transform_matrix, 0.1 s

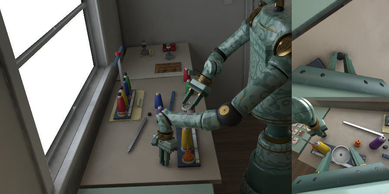R 421 -22 178, 61 36 -70, 51 -86 1, 57. L 546 198 15, 12 13 -98, 71 -70 -1, 21. Base. Camera 453 1366 936, 11 -89 -45, -99 -6 -11
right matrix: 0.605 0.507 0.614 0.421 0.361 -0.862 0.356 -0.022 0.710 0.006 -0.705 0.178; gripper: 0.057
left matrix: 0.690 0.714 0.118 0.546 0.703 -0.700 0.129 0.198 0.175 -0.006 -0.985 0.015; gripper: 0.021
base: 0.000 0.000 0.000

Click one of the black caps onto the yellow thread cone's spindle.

right matrix: 0.605 0.507 0.613 0.439 0.362 -0.862 0.356 -0.012 0.709 0.006 -0.705 0.173; gripper: 0.051
left matrix: 0.690 0.714 0.119 0.546 0.703 -0.700 0.128 0.197 0.175 -0.005 -0.985 0.015; gripper: 0.013
